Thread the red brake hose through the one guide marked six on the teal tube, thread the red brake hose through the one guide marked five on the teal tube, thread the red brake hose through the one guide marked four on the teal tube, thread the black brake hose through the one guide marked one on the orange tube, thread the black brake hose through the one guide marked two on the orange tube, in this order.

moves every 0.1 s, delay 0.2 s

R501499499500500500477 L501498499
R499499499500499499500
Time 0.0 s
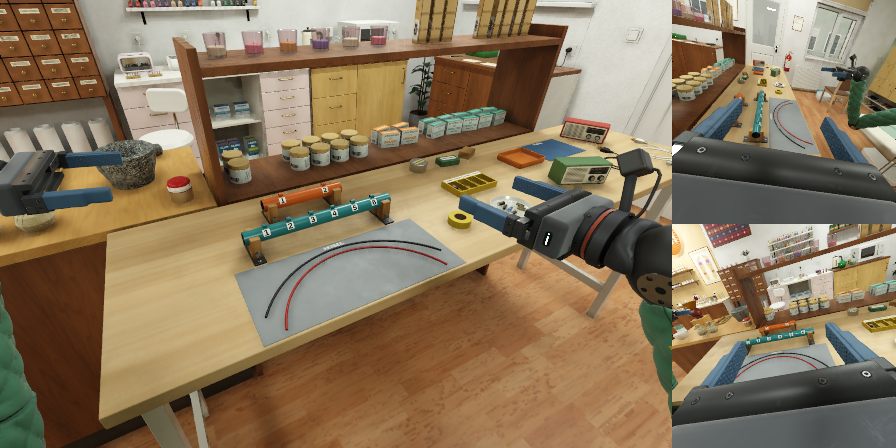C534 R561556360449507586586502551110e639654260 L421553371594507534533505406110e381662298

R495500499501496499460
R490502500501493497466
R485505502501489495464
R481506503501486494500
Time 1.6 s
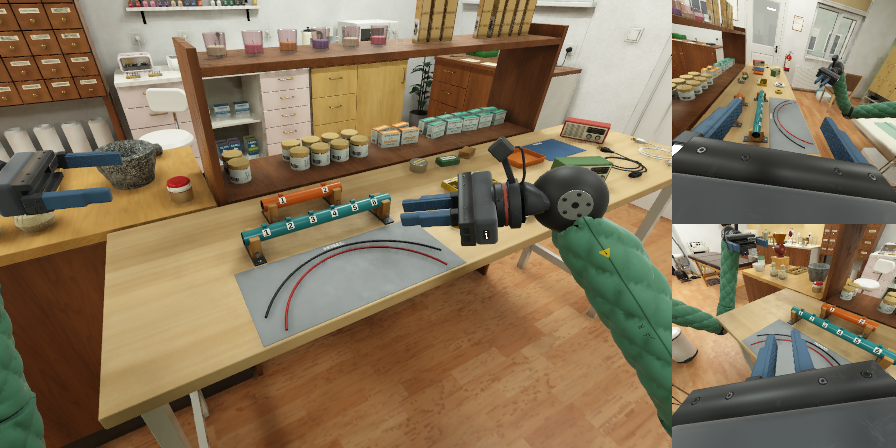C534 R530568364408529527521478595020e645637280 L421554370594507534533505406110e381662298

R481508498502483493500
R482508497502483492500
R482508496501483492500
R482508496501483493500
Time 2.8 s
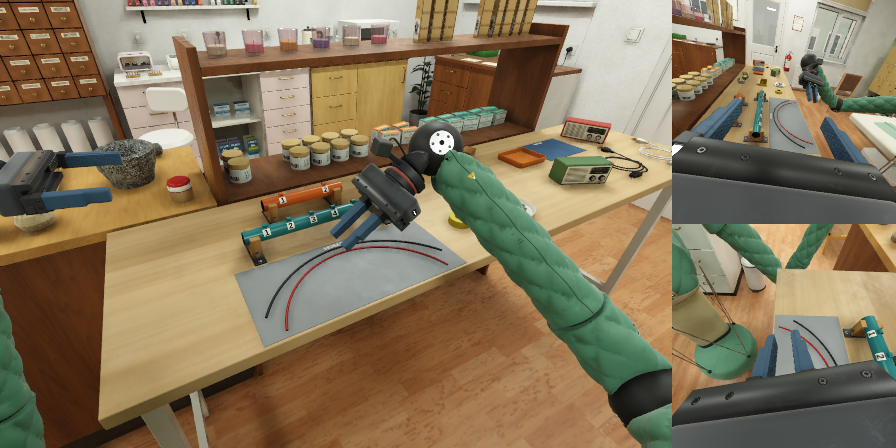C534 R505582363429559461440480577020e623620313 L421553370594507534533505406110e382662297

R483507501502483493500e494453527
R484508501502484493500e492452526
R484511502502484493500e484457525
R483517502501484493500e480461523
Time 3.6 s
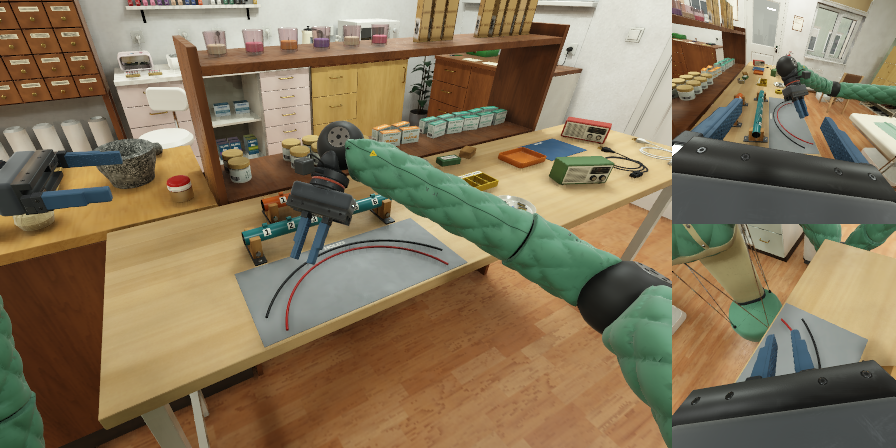C535 R489595365471572437407495537020e610588334 L421553370594507534533505406110e382662297

R491516501502494497500e481480510
R496508501501497498500e488491505
hold
L501498499
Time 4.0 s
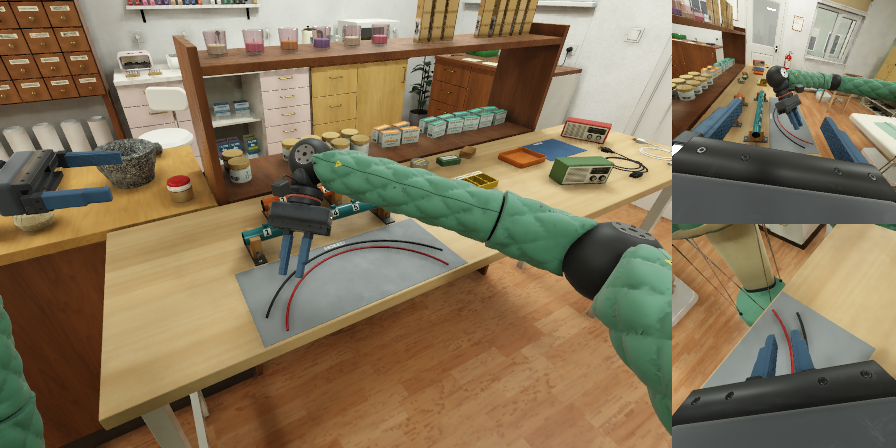C535 R484604366483574435403500525020e603575339 L422553370594507534533505406110e382661297

hold
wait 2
R501498498
R501497497 L501498498
hold
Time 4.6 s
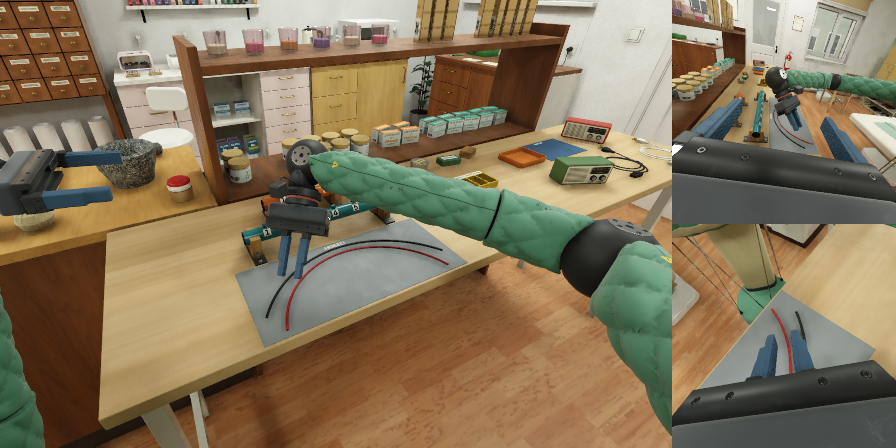C535 R484605367484574435403500524020e602574340 L422553370594507534533505406110e382661297

hold
R501500499
R501505499
R501510500
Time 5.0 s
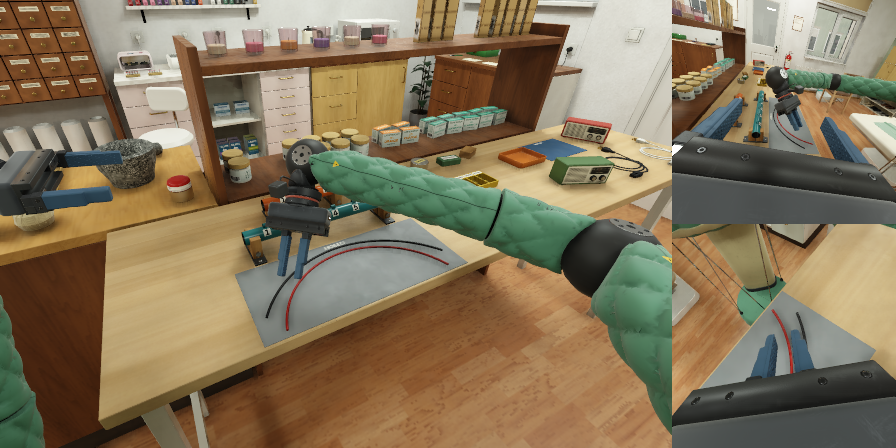C535 R484604366484574435403500524020e602574340 L422553370594507534533505406110e382661297

R501516500
R500520500
R500518500
R501513499
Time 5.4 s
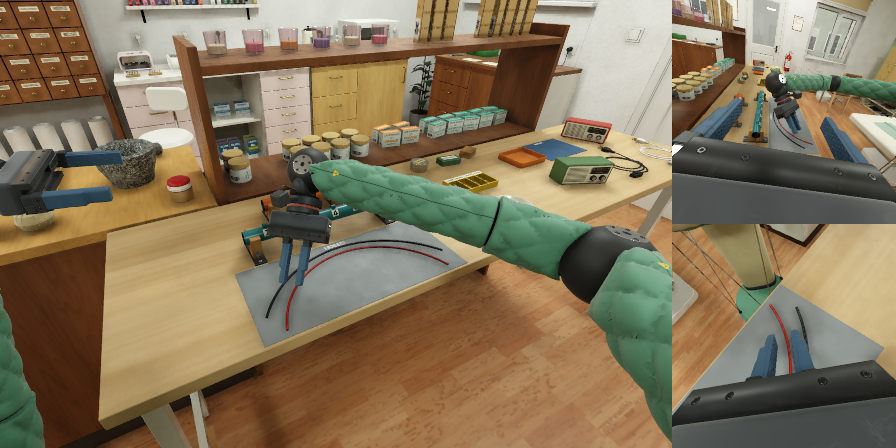C535 R484610367484574435403500524020e602576339 L422553370594507534533505406110e382661297

R501507498
R501503498
hold
R500499499
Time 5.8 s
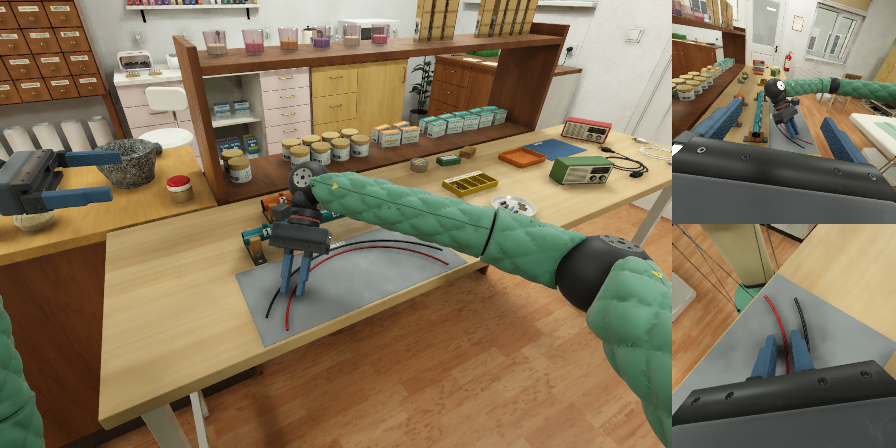C535 R484616367484574435403500524020e602580339 L422553370594507534533505406110e382661297

R500499499500500500479
hold
hold
hold
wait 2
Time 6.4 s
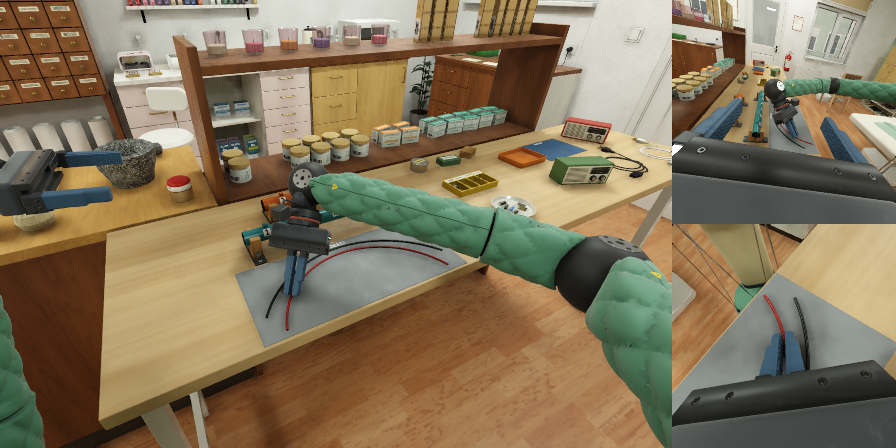C535 R484616367484574435403500524006e602580339 L422553370594507534533505406110e382661297

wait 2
R501495499
R502491499
R503482502500501500500
R506474506500503501500
R511467512500507501500e509483500
